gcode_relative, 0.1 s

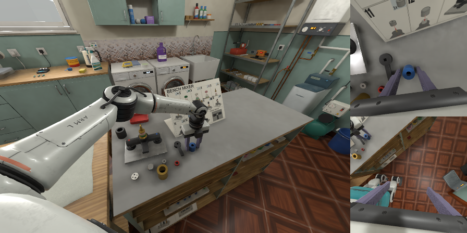R 290 -332 431, 0 0 -100, 0 -100 0, 128. L 566 100 20, 0 1 -100, 65 -76 0, 54. Base. Head 22 38. Camera 150 33 556, 73 30 -61, 38 -93 0

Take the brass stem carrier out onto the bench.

T2 G91 G1 X0.1 Y0.1 Z9.1
